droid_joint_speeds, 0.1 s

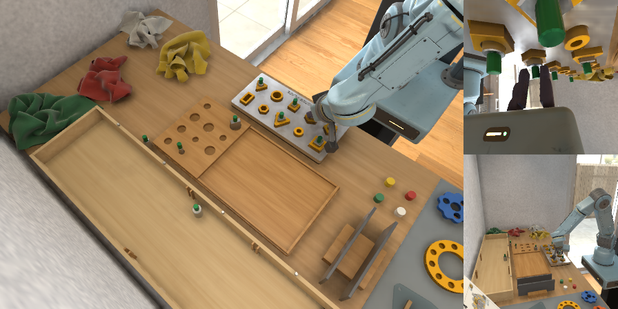R joints -40 33 -43 126 -23 50 110, 411 -46 58, -24 -47 -85, 90 -44 -1, 19. Torso joints 455. Base. Camera 918 157 737, -35 -36 -87, -68 73 -3

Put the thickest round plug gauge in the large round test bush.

[-0.05, -0.09, -0.05, -0.02, -0.07, 0.12, -0.04, 0.64, 0.001, 0.000, 0.000, 0.00]
